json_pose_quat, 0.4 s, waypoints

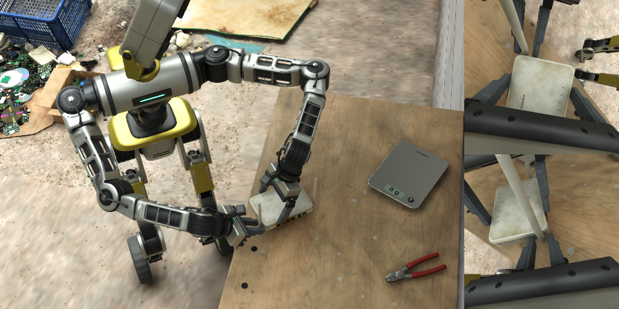R 511 170 52, -7 78 -62, 100 9 0, 22. L 466 233 70, 3 -37 -93, -100 -9 0, 109. Camera 1466 -153 1617, -61 17 -77, 33 94 -6
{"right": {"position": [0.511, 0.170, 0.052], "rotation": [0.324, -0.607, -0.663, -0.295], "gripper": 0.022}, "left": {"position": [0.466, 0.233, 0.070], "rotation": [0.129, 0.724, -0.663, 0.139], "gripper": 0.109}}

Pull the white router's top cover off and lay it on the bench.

{"right": {"rotation": [0.323, -0.608, -0.662, -0.296], "gripper": 0.000}, "left": {"position": [0.466, 0.233, 0.071], "rotation": [0.128, 0.724, -0.664, 0.139], "gripper": 0.100}}
